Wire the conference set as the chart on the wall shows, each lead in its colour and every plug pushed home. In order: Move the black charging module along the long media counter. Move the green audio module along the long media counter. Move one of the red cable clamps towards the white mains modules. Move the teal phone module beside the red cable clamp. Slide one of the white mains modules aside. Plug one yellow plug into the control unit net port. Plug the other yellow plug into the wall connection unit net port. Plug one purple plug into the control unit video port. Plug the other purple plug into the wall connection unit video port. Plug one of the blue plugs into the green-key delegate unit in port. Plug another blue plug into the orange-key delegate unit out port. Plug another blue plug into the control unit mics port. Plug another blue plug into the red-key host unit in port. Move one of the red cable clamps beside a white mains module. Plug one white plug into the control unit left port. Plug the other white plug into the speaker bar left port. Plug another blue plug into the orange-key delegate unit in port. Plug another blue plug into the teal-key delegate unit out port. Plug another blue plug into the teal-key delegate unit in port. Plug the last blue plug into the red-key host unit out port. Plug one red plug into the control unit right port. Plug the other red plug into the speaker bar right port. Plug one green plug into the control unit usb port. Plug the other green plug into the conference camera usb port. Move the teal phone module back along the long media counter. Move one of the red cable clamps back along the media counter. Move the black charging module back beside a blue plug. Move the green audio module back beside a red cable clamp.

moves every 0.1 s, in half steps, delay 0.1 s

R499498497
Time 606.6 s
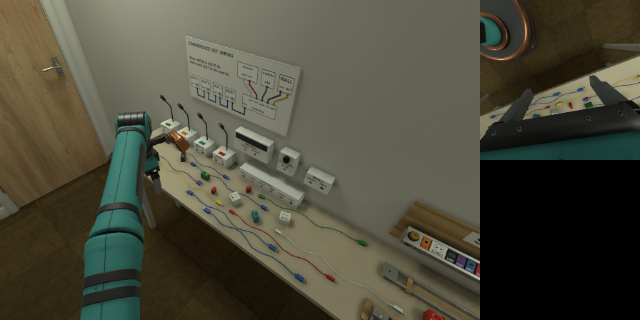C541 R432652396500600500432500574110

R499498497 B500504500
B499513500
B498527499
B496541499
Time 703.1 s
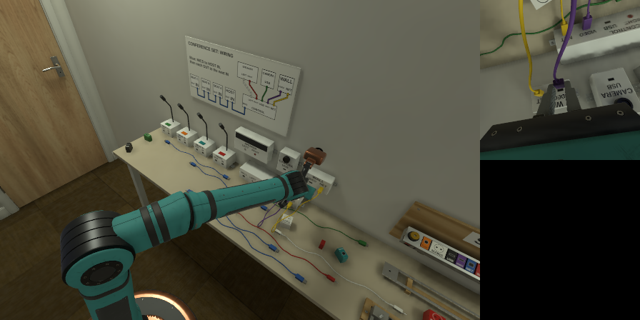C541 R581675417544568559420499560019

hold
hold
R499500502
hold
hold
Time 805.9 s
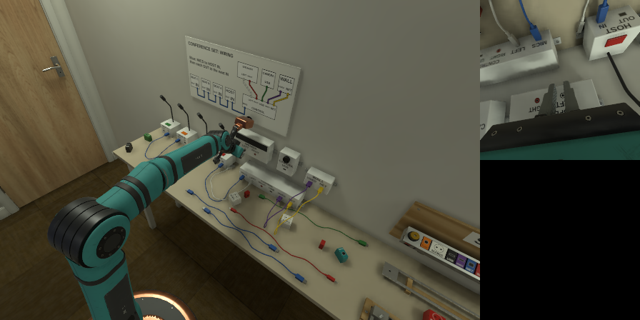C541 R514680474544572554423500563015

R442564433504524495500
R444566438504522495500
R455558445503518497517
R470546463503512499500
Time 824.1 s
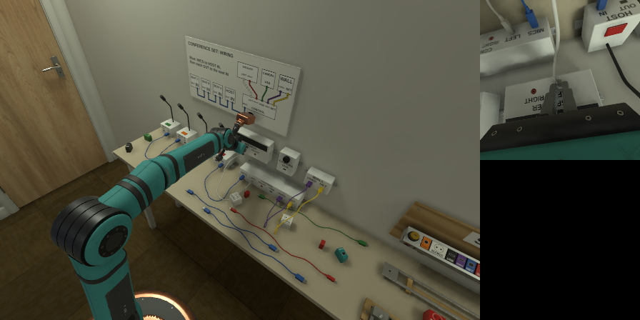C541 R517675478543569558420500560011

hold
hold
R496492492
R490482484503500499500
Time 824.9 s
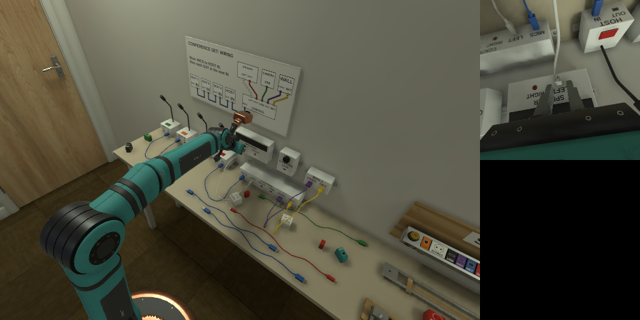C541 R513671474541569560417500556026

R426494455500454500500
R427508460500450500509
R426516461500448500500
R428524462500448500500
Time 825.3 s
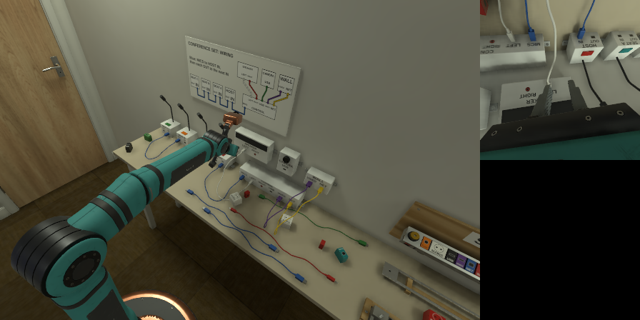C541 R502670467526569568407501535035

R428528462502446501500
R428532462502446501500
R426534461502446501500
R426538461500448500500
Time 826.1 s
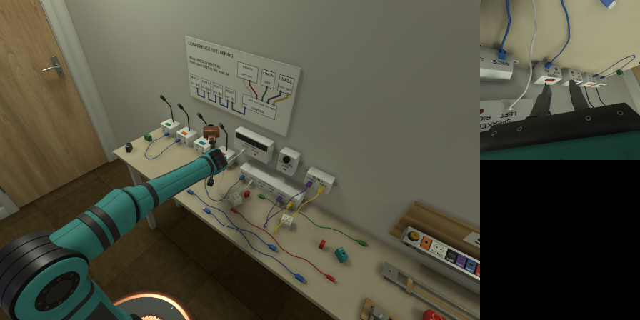C541 R480681456487568572402501481035

R428552458499446502500
R430556456499448502500
R430564456499448502500
R430568456499448502500
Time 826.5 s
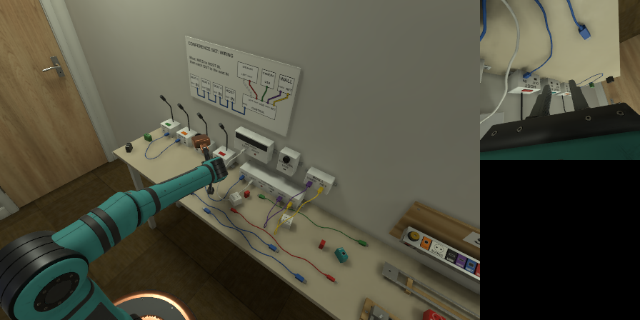C541 R470689449468568566411501455035

R432572457499450502500
R440572459499454502500
R454564468497464501500
R469550478498476499500
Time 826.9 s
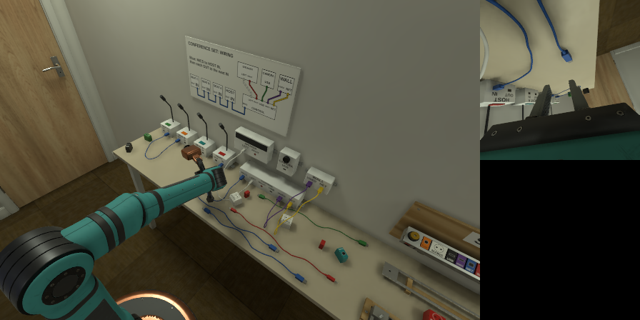C541 R460700443453568556425502434035

R482534486498486499500
R490520491500492500500
R496510494
R499506497
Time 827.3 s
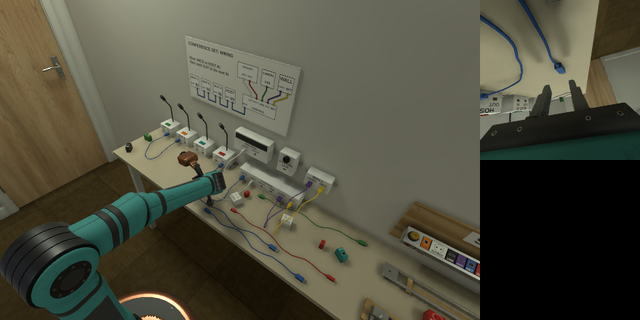C541 R457706441448568551431501428035

R499502497
hold
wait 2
R493508502
R486518504499504502500
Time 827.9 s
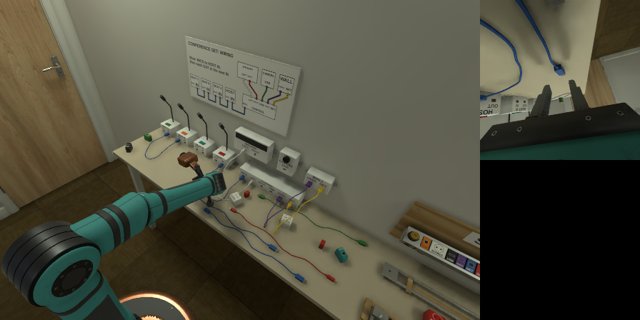C541 R457706441448568551431501428035

R482534505
R482542505497506501500
R486540504
R491532501
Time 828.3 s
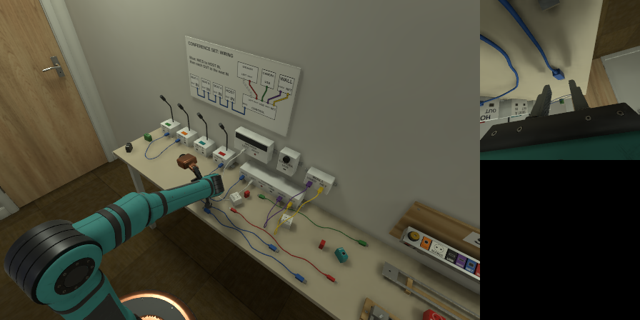C541 R455711442448568552430500429035

R496522501
hold
R501504498
R501500498
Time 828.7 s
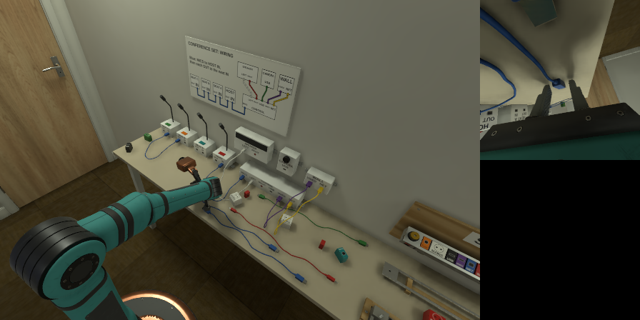C541 R453715443449569552429500430035

R501498498500500500465
hold
hold
hold
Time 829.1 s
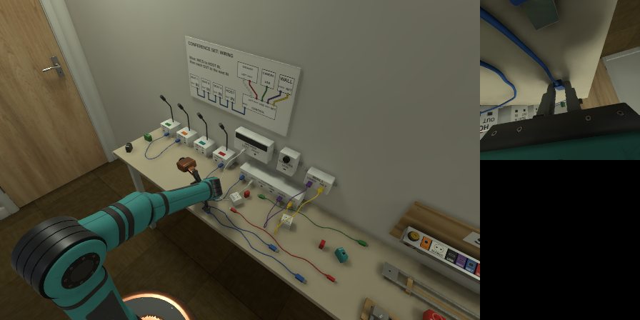C541 R454716443449569552429500430015

R499494497
R499480497
R497460501
R489436513502504501500
R474422534502512501500
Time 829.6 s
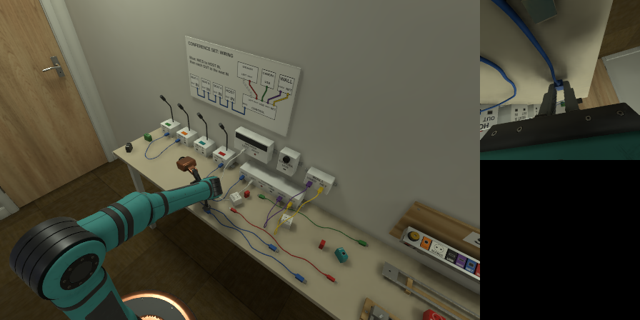C541 R454714443449569552429500430015

R454434565502522501500
R434456592500530500500
R420478611502536501500
R414490622502540501500
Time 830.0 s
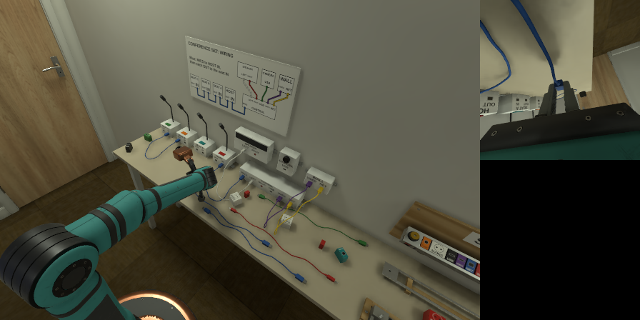C541 R448704450453569556423499436015

R412496623503542499500
R412498623503542499500
R416498622503544499500
R421498620502548501500
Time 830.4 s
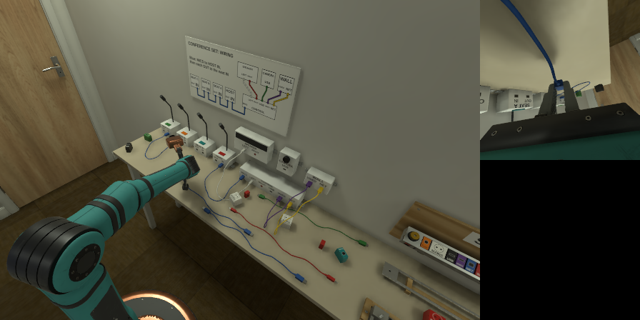C541 R436703469466569564411499454015

R436498607502548501500
R448500595502546501500
R462498580504544499500
R472498569504540499500
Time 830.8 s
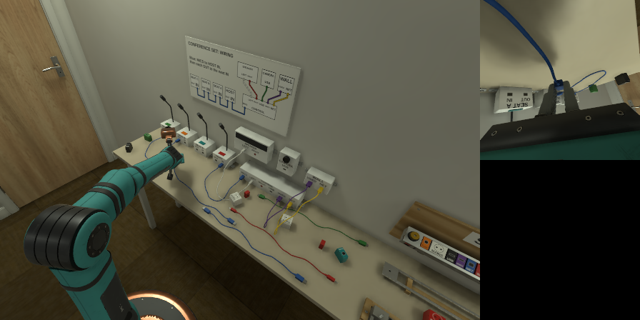C541 R425704486483570570403499476015

R476498562504538499500
R480498555503536499500
R483500551502536501500
R487500548502536501500
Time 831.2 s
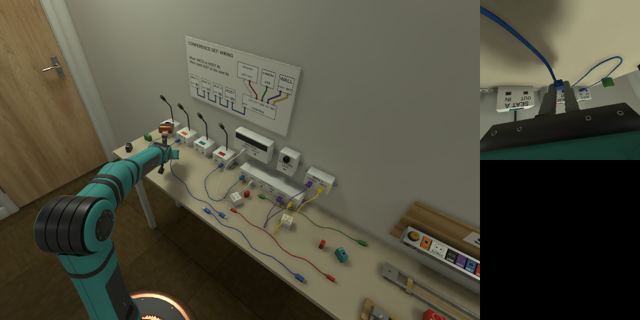C541 R421704496498569573400500497015

R488500549502540501500
R491502554500546500500
R492500558501550498500
R493500561503554499500
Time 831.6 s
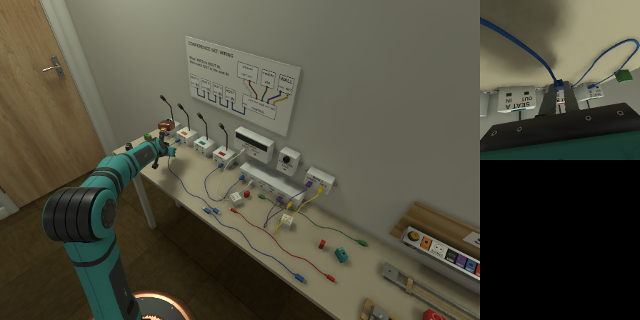C541 R419705504512569572401499517015

R495500561503554499500
R497504562503554499500
R502512566503548499500
R511522569501542498500
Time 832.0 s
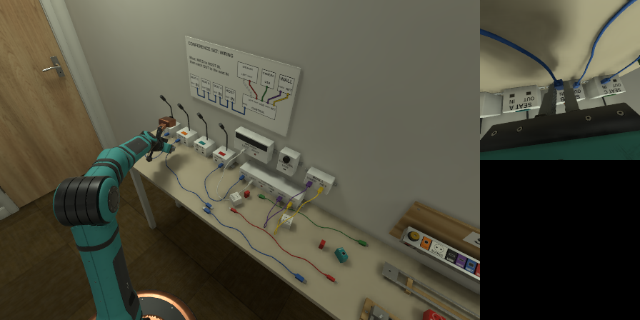C541 R418706514531569566410500543015

R518526561501530498500
R519522546
R514516528
R510508514
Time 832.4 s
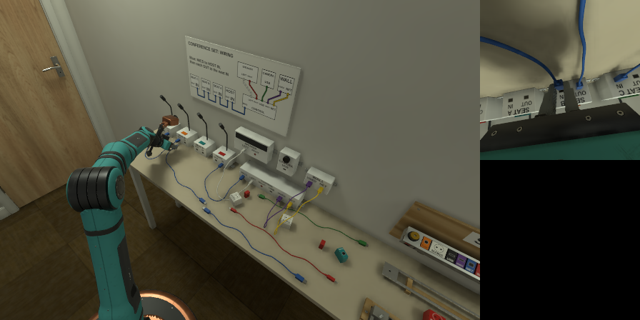C541 R420710524544569558420500560015

hold
R503500503
hold
hold
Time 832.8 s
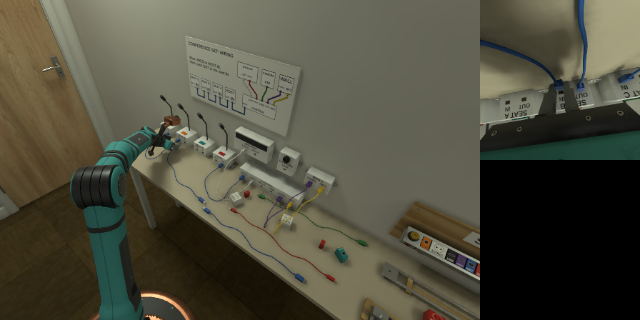C541 R421711525544568558420500560015

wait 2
R503496499
R506496502
R509494505500502500500
R511494506
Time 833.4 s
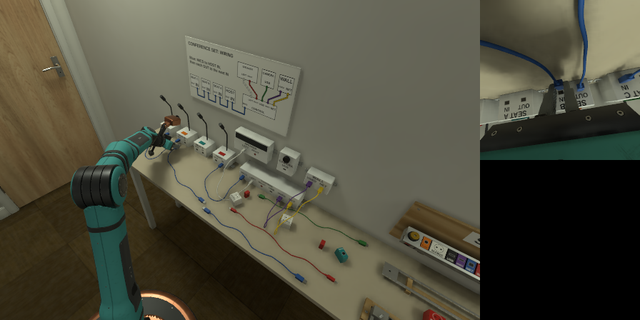C541 R422712526544568558420500560015

R511494506
R513496506
R513496506
R513496506
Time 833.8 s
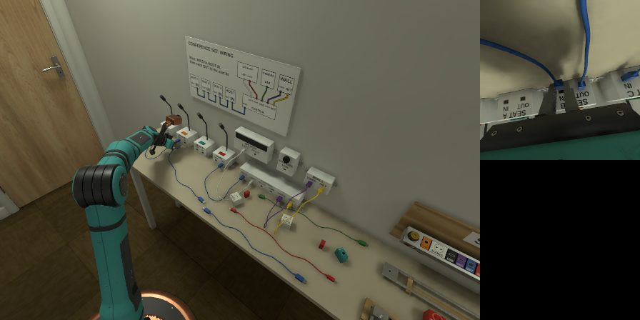C541 R423711527544569558420500561015

R513494506502500501500
R512494508
R512494508
R510494507
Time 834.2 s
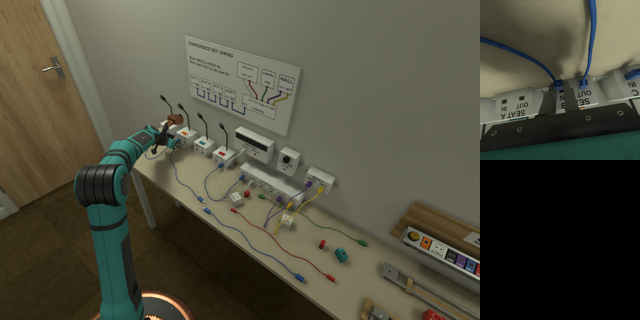C541 R425711529544568558420500561015

R510494507
R510494509
R510496509
R510496509
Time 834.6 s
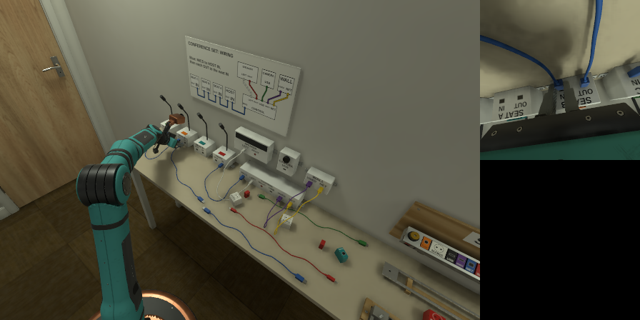C541 R427711530544568558420500561015

R508496509
R508496509
R510498509
R511498512
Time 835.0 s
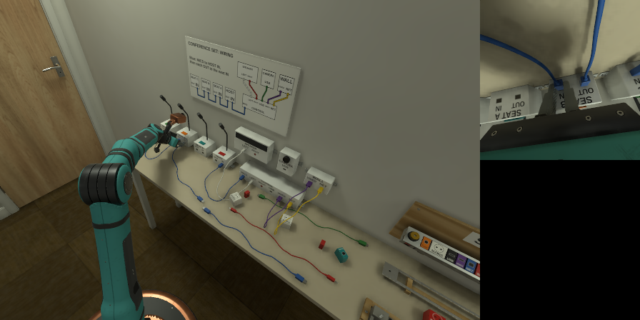C541 R428711532544569558420500561015

R513498513
R512498514
hold
R511498512
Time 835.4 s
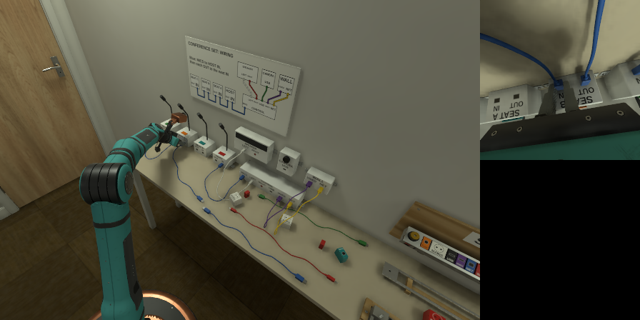C541 R429711533544569558421500561015

R505498504
R502498501
hold
hold
R499496497500500500500
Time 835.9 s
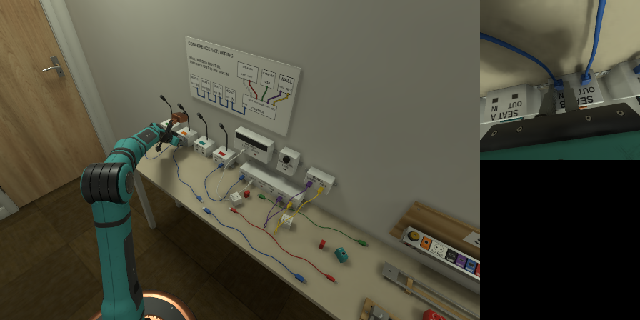C541 R429711534544569558421500561015

hold
R501496498
hold
hold
R499496497
hold
R499496497
hold
R499496497500500500515
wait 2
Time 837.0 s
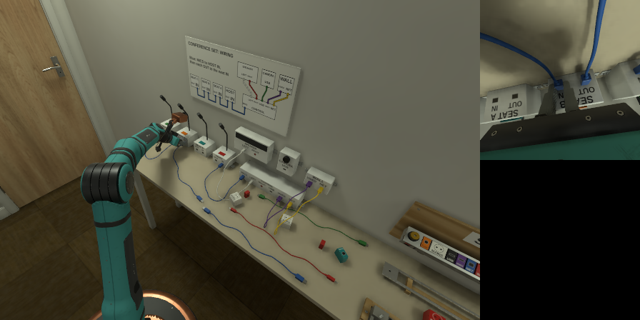C541 R429711534544569558421500561023

hold
R500492494
R494482486
R490470467502504501500
R490458440502514501500
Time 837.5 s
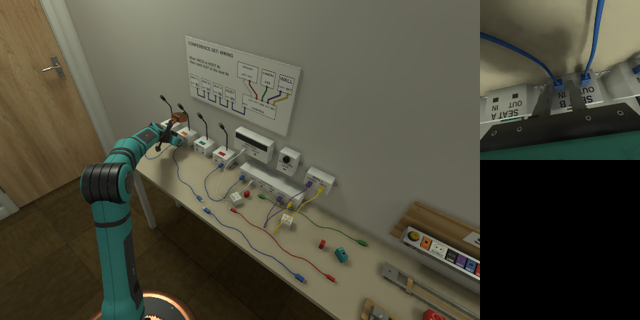C541 R429710533544569558421500561030

R498456415502526501500
R516464400500538500500
R532478395500548500500
R543488394498552499500
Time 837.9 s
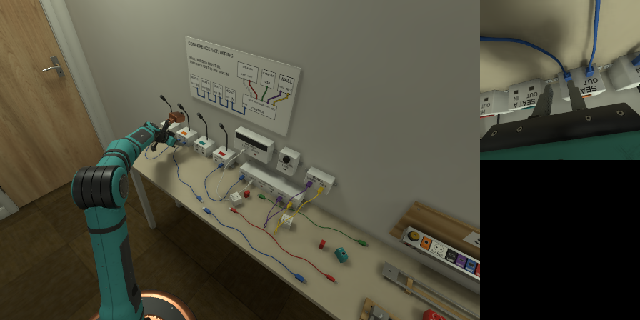C541 R429704521551568552429499570030

R549496394498556499503
R550496392498556499500
R550496392500556500500
R548496391498556499500
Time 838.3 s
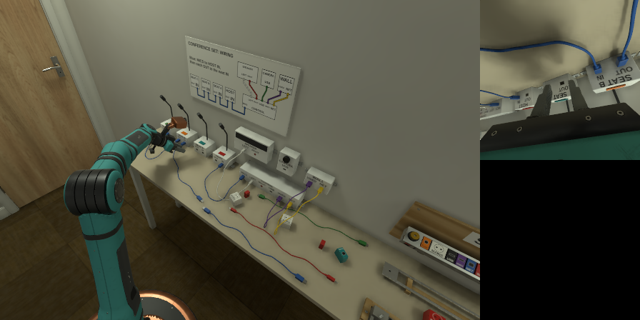C541 R435704507562569538448499586033

R548496391498558499500
R548496391498558499500
R547498393498558499500
R545496393498556499500
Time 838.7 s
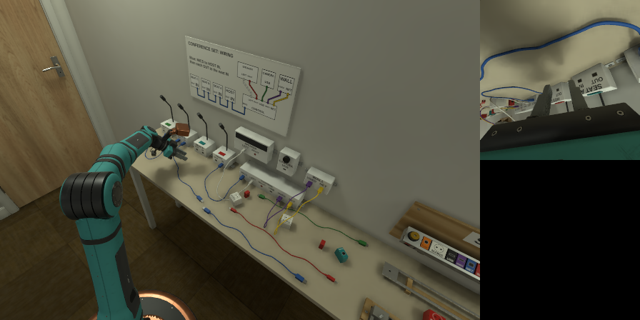C541 R442704491570569519475499597033

R544496390498556499500
R542496390498556499500
R541496391498556499500
R541498391498558499500
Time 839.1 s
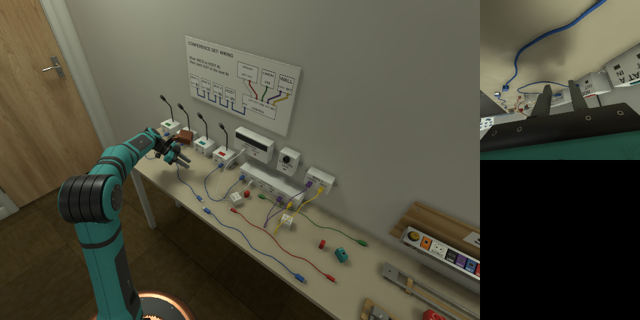C541 R449703475572569498503499600033

R541498393498558499500
R541496391498556499500
R541496391498556499500
R540496391498556499500
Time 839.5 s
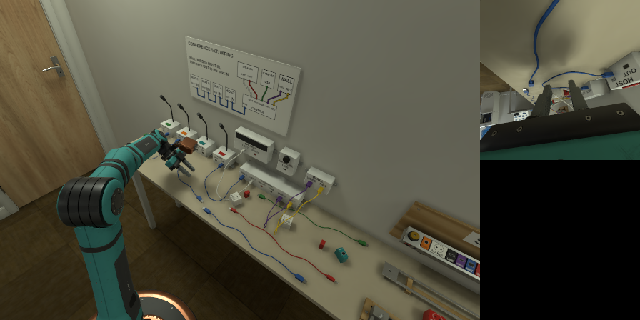C541 R455703460569569477532499595033

R538498395498556499500
R533500404498552499500
R529504417497544501500
R520510439497532501500
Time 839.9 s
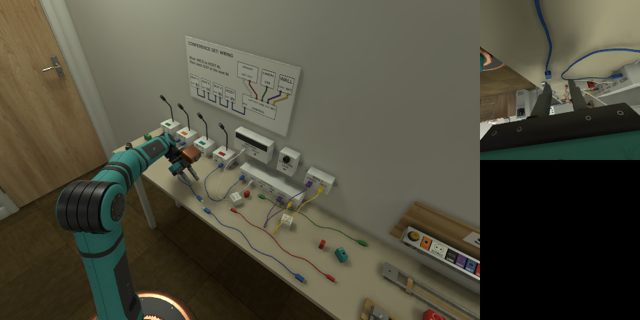C541 R461703444560568459558499582033

R512512462499520502500
R505512478500512500500
R504508487
hold
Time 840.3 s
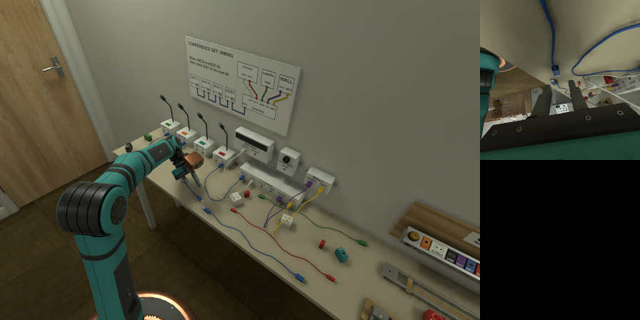C541 R464705437553569450568500573033

R502502494500502500500
hold
hold
hold
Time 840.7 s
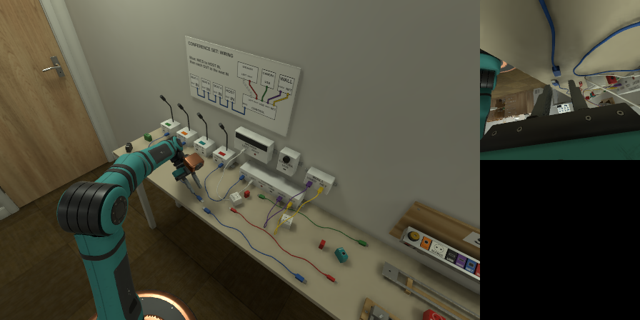C541 R464706436552568449570500572033

R505506491500502500500
R510518482500506500500
R516534476500508500500
R517544472500508500500
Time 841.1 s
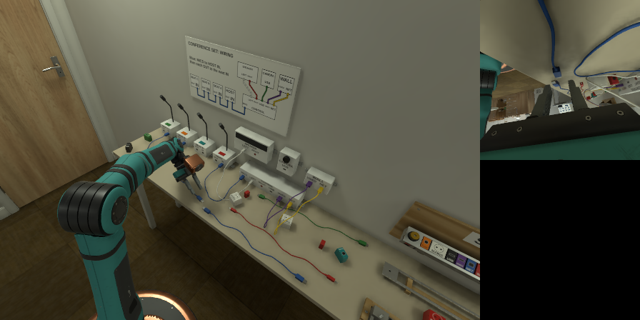C541 R465708435552568448571500571033

R513542479500506500500
R507534485
R502522492
R501512496
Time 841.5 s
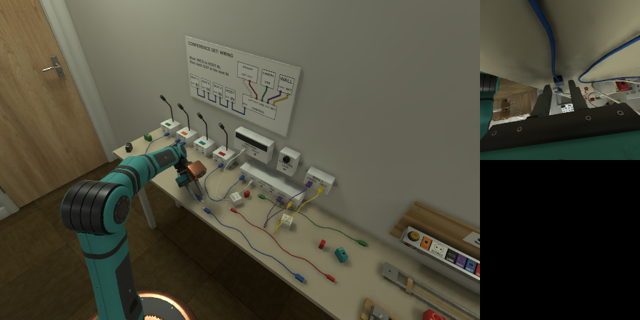C541 R467714432550568447573500568033

R501506496
hold
hold
R501498498500500500467
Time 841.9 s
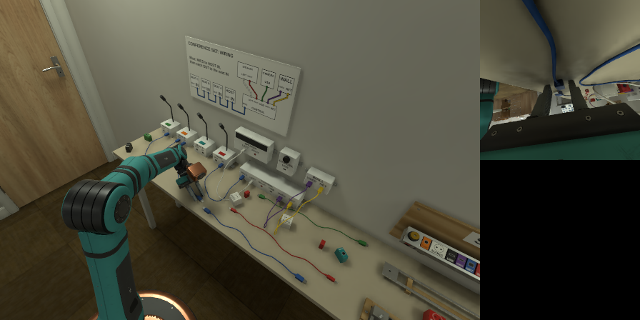C541 R467716432550568447573500568033

hold
hold
hold
R499486497
R499468497
